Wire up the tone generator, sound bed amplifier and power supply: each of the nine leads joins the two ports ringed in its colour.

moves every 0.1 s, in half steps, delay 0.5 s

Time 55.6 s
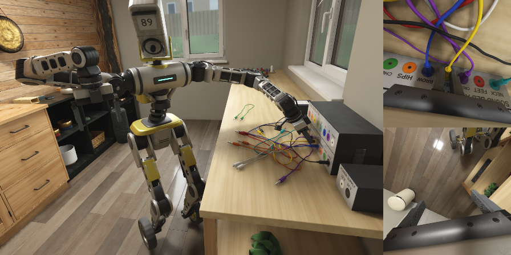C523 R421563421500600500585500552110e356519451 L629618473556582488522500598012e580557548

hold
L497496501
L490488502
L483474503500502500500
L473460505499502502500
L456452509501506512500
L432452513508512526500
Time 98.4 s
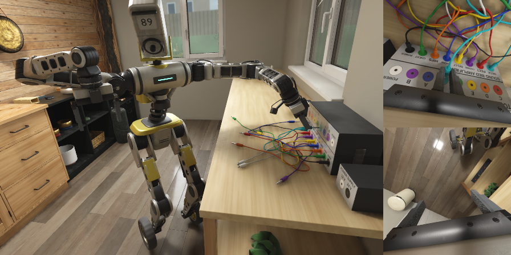C523 R421563421500600500585500552110e356519451 L619596464551585489521500598012e580545541

hold
hold
L499498502
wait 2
L517498497
L534498494
L539500492
L536500493
L533500495
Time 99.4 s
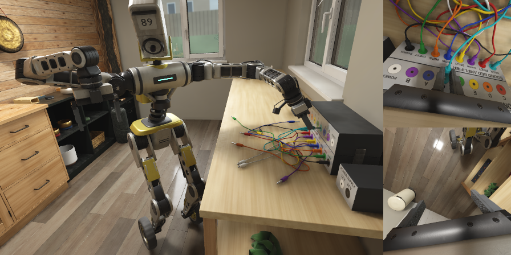C523 R421563421500600500585500552110e356519451 L620596463551585489522500598012e580545541

hold
L509500500
L499500502
hold
L499500502
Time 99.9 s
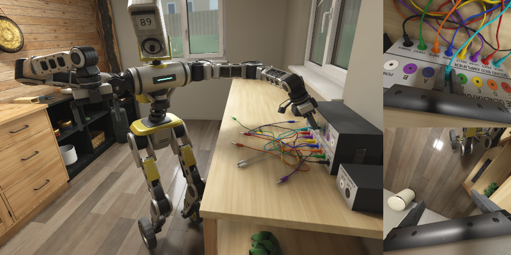C523 R420563422500600500585500552110e356519451 L625596462549586490521499598012e580545537

hold
hold
L499500502501498498516
hold
L497500501500500500500
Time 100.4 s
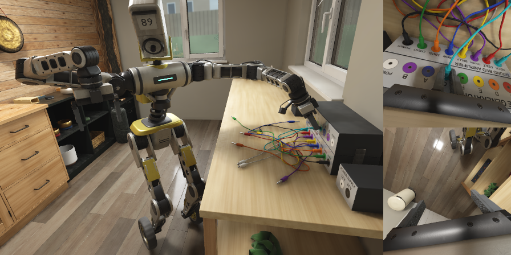C523 R421563421500600500585500552110e356519451 L626596462551585489522500598012e580546538

hold
L497494501
L491486500
L480474506499500502500
L464462516502502505500
Re500502500 L447460533503508512500e506476540
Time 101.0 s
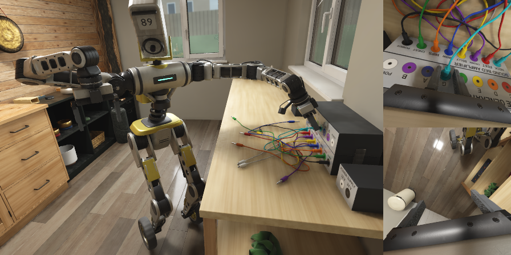C523 R421563421500600500585500552110e356519451 L626596462551585489521500598028e580546538

L429470553507512523500
L413486574511516534500
L402502589513520539500
L398516596516524542500
L398526598519524544500
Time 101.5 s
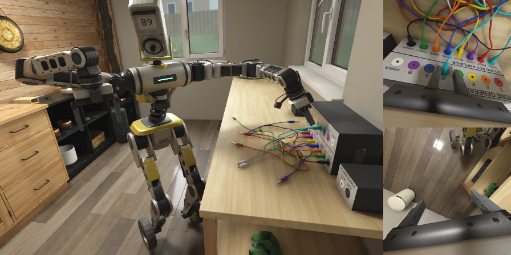C523 R421563421500600500585500552110e356519451 L620590465548587489523500597028e580544541

L399534599520522542500
L402540598521522540500
L410546591520520538500
L425548576518518533500
L446542555516512523500
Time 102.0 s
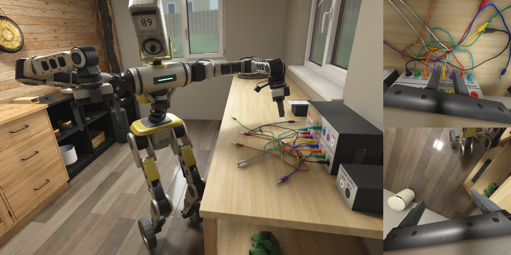C523 R421563421500600500585500552110e356519451 L595589487517598493540499592028e581542560

L467532533511508514500
L484520517
hold
hold
hold
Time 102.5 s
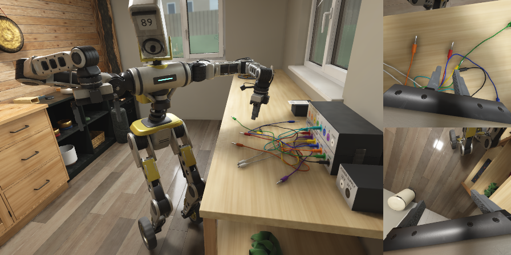C523 R421563421500600500585500552110e356519451 L572600510485598510556500583028e577545576

hold
hold
L501502498
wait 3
L496514505499500502492
L490528508
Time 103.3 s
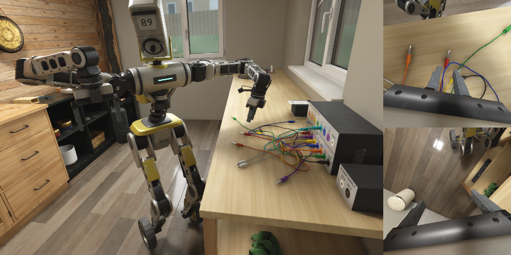C523 R421563421500600500585500552110e356519451 L569603513481597514558499581028e577545577

L483542512499502502500
L479552512
L480554515500502500500
L481550513
L490542508
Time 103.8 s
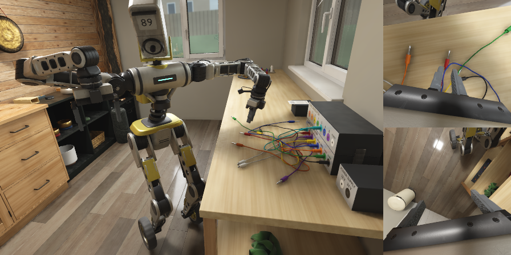C523 R421563421500600500585500552110e356519451 L568607514481597514558500581020e576546578

L497534503
L498524499e506496492
L500516500e502496490
L501508498500500500500
L500504500
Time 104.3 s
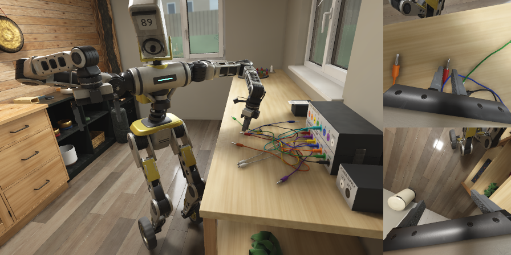C523 R421563421500600500585500552110e356519451 L564619517480597514559500580020e576547579

hold
hold
L509498495500500500504
L516500490
L519500487
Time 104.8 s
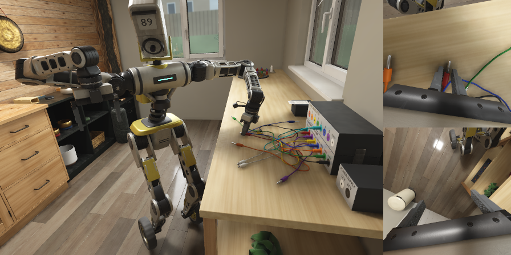C523 R421563421500600500585500552110e356519451 L563624517480597514559500580020e576547578

L518500489
L512500492
hold
hold
hold
L500500500500500500475
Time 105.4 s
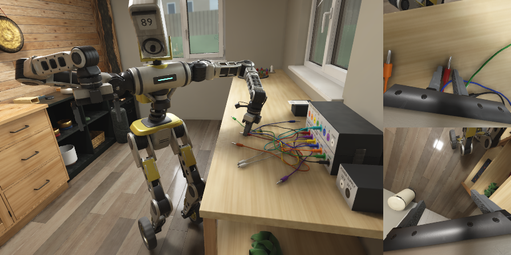C523 R421563421500600500585500552110e356519451 L567624515480597515559500580024e577548575

hold
hold
hold
hold
hold
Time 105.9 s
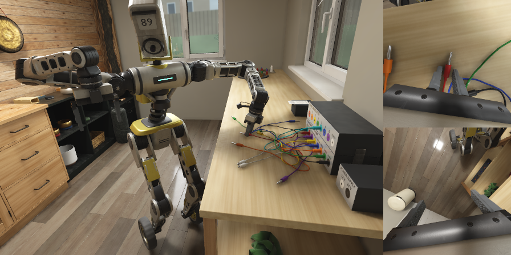C523 R421563421500600500585500552110e356519451 L568624514480597514559500580013e577548575

L500488500
L501474498
L503456497
L506440496500502500500
L511428496500508500500
L517426497500518500500
L528436497500536500500
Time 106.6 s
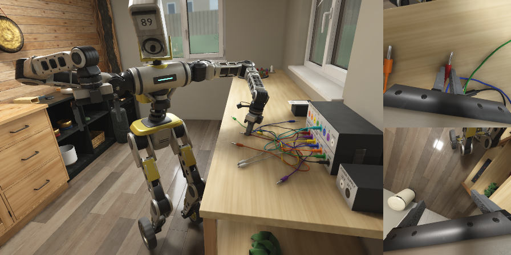C523 R421563421500600500585500552110e356519451 L568623514480597515560500580012e577548575

L538446500502554501500
L546456501502570501500
L551464499501580498500
L555468499499584497500
L555468499500586500500
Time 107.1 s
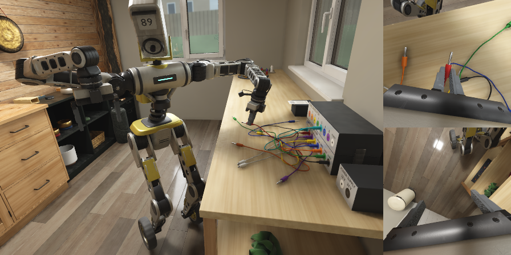C523 R421563421500600500585500552110e356519451 L570607513481597515565500576012e577545577

L555472499500586500500
Re500500500 L556476497500584500500e501488498
L555478495500584500500
L555480495498586499500
L554482496499586497500
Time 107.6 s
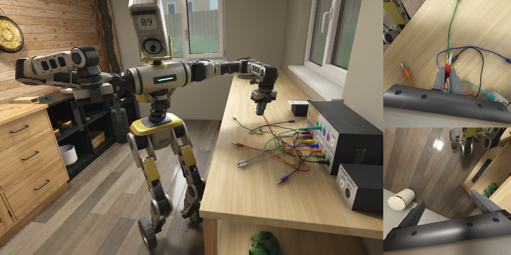C523 R421563421500600500585500552110e356519451 L583595513495597524598500521012e578544572

L553484494499586497500
L553488494500586500500
L553492494500584500500
L552494493500584500500
L549496494500580500500
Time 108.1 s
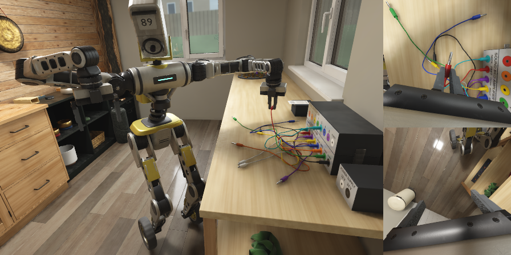C523 R421563421500600500585500552110e356519451 L600588512514597519579501438012e578542573

L545500492501568498500
L541504492499552497500
L529506494500532500500
L519506498500514500500
hold
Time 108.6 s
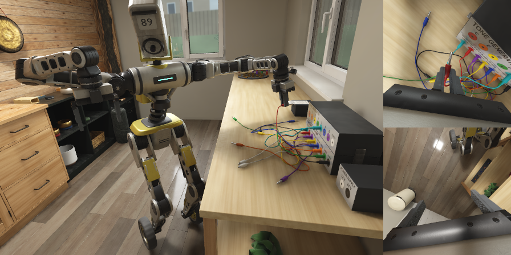C523 R421563421500600500585500552110e356519451 L614585510524597503512500401012e577542576

L502500501500502500500
L500500500
hold
hold
L505518498
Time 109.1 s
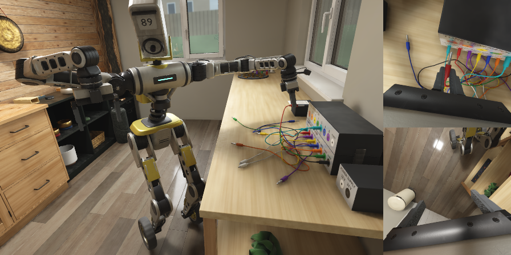C523 R421563421500600500585500552110e356519451 L622586509524597495478500402012e577542576

L512538497
L515546496501498498500
L515540496
L517526497
L520510496
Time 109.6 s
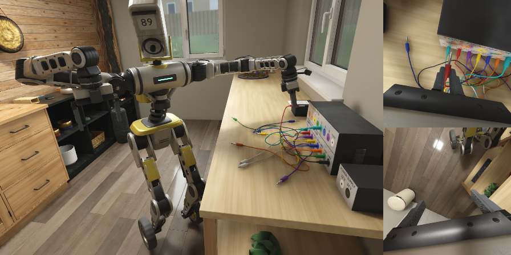C523 R421563421500600500585500552110e356519451 L622586509524597495478500402012e577542576

Re500500500 L520502496e504492486
L517498497
L512498499
hold
hold
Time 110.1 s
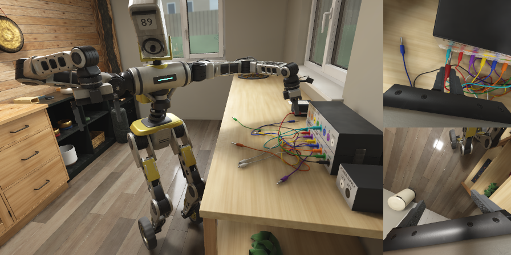C523 R421563421500600500585500552110e356519451 L626596508525597495479501402012e578544574

hold
hold
L518500495
L536500493
L539500492
